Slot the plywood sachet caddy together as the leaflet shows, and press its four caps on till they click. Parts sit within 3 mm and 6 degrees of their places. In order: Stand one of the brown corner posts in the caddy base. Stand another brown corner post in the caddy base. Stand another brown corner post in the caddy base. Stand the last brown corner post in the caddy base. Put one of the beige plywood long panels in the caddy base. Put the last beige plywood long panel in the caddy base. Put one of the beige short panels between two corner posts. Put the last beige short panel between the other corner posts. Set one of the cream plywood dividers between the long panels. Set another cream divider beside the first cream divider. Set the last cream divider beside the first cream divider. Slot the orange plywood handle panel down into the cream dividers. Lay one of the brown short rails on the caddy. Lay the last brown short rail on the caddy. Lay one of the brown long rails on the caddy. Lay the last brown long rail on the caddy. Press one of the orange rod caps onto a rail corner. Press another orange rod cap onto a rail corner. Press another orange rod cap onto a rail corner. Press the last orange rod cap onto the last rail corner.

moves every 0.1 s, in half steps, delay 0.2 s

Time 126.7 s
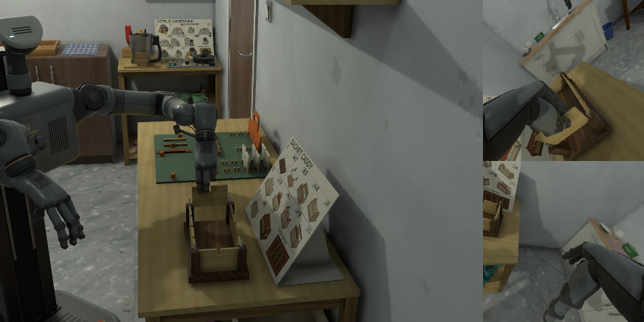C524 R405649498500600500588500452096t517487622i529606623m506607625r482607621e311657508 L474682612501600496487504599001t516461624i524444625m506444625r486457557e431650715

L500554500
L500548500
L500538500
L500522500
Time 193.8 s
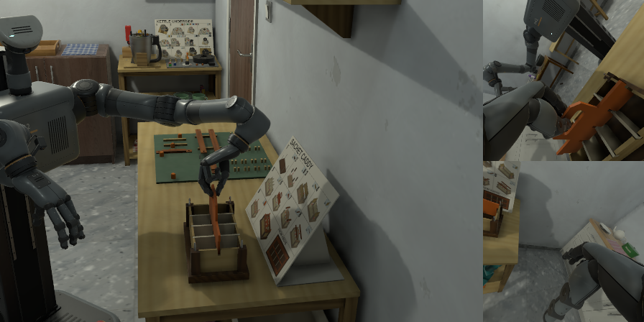C524 R405649498500600500588500452096t517487622i529606623m506607625r482607621e311657508 L484669584498593465599507512001t517463623i524445625m506445625r487458556e445635656

L500496500
L500496500
L500496500i499508497r500499500
L500496500
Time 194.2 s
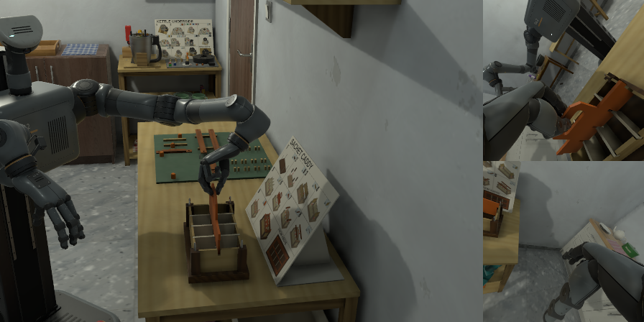C524 R405649498500600500588500452096t517487622i529606623m506607625r482607621e311657508 L484668584498593464599507512001t517463623i524445625m506445625r487458556e445635656

L499496502
L499496502
L500496500
L500496500
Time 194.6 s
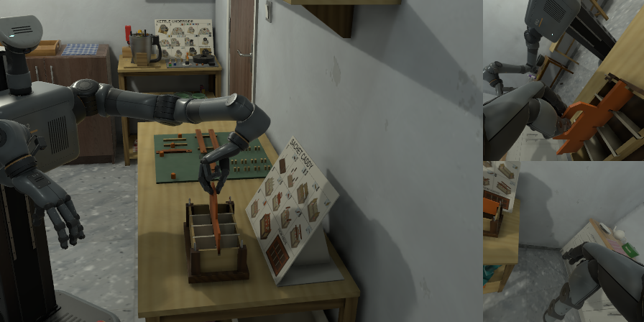C524 R405649498500600500588500452096t517487622i529606623m506607625r482607621e311657508 L484668584498593464599506512001t517463623i524445625m506445625r486457556e445634656

L500496500
L500496500
L498496499
L497496501
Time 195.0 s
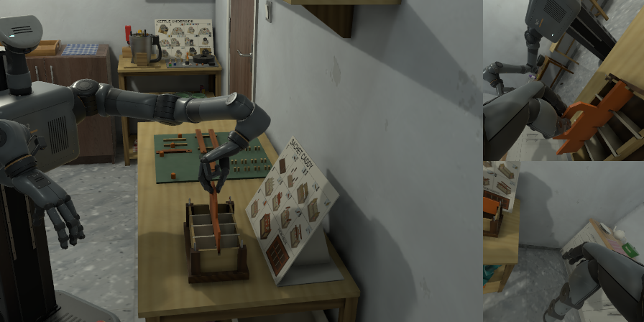C524 R405649498500600500588500452096t517487622i529606623m506607625r482607621e311657508 L484667584498593464599507512001t517463623i524445625m506445625r486457556e445634656

L499496502
L500496500
L500496500
L500496500
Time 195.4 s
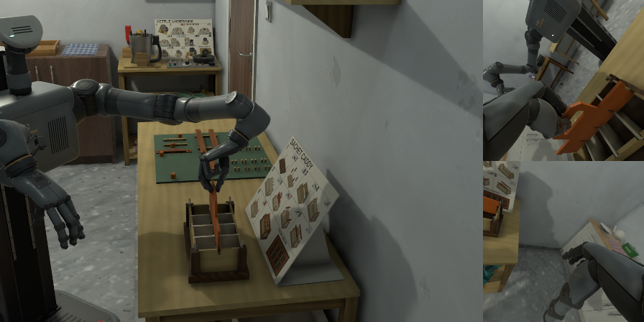C524 R405649498500600500588500452096t517487622i529606623m506607625r482607621e311657508 L484666584498593464599506512001t517463623i524445625m506445625r486457556e445634656

L499496502
L499496502
L500496500
L500494500
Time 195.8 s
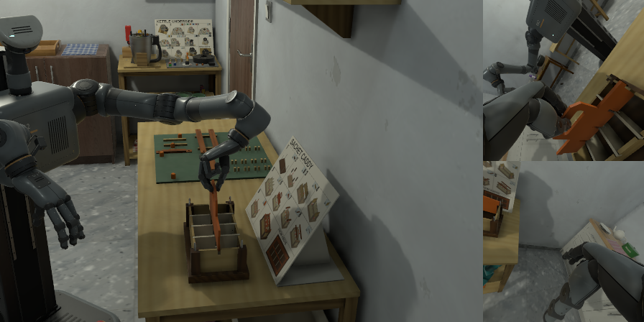C524 R405649498500600500588500452096t517487622i529606623m506607625r482607621e311657508 L484666584498593464599506512001t517463623i524445625m506445625r486457556e445634656

hold
L500496500
L500496500
L500496500
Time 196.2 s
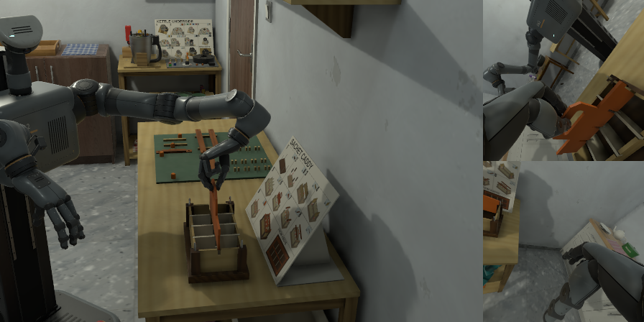C524 R405649498500600500588500452096t517487622i529606623m506607625r482607621e311657508 L484665584498593464599507512001t517463623i524445625m506445625r486457556e445633656

hold
hold
hold
L500512500
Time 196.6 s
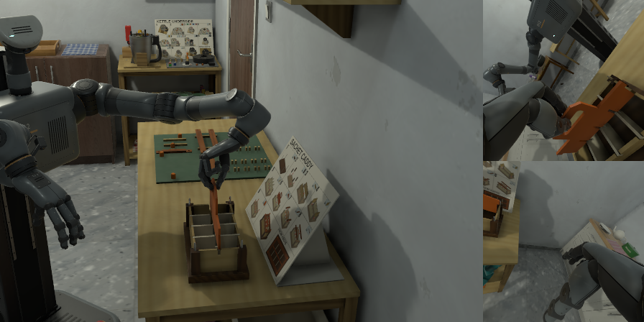C524 R405649498500600500588500452096t517487622i529606623m506607625r482607621e311657508 L484664584498593464599507512001t517463623i524445625m506445625r486457556e445633656

L500526500
L500536500
L502538501497500501500e500514506
L500532500e499512508
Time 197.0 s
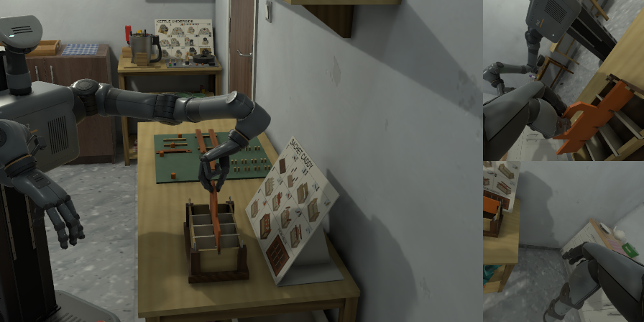C524 R405649498500600500588500452096t517487622i529606623m506607625r482607621e311657508 L484668584498593465599506512001t517463623i524445625m506445625r486457556e445635656

L499522502e500510506
L499512502
hold
L500500500
